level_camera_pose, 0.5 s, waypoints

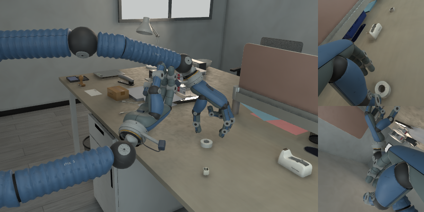R 21 241 925, 15 -92 37, 38 40 84, 30, tips 27 47 198, 41 102 199, 11 103 199, -19 64 107. L 238 550 1119, 0 100 0, -97 0 23, 76, tips 26 -24 198, 42 -126 199, 11 -126 199, -18 -64 106. Camera 625, 1 37 93, 100 -2 0
R505560481515408537538540584030t500500500i500500500m500500500r500500500 L559638530500600500403500523076t500500500i500500500m500500500r500500500

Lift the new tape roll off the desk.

R505560482516409538537541583029i500501500 L559638530500600500403500523074t500498500i500502500m500502500
